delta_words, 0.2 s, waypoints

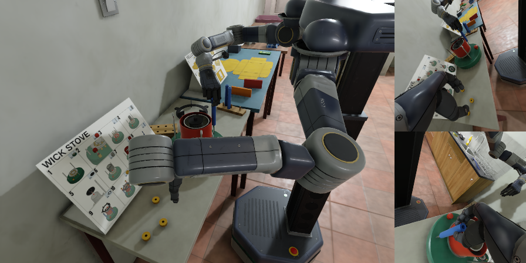R 52 472 852, 0 100 -3, 29 -3 -96, 12, tips 15 32 124, 23 58 125, 6 59 125, -10 43 56, -22 42 51. L -72 436 356, 0 100 0, 6 0 -100, 39, tips 15 -20 124, 23 -73 126, 6 -74 126, -10 -40 65, -21 -39 60. Base. Camera 700, -3 59 80, 100 4 0

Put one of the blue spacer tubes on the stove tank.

R down 27 away 1 tipaway 0 close 12t501514496i499496499m499491496r500499500l501500500 L right 0 tipaway 0 open 1t500500500i500500500m500500500r500500500l500500500 B500500500
